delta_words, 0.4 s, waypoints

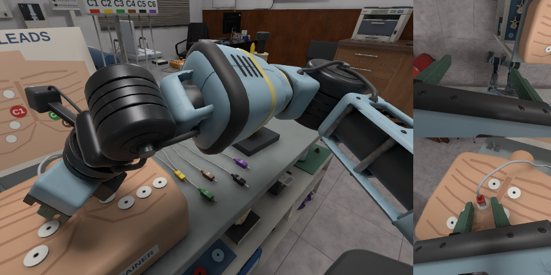R -217 231 187, -70 71 9, 13 0 99, 33. L -420 50 -54, 0 100 0, 84 0 54, 110. Base. Head -32 33. Camera 337, 0 55 83, 100 0 0

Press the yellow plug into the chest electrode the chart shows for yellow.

R right 34 up 24 away 8 tipnear 4 cw 3 tipright 5 L right 0 B500500500
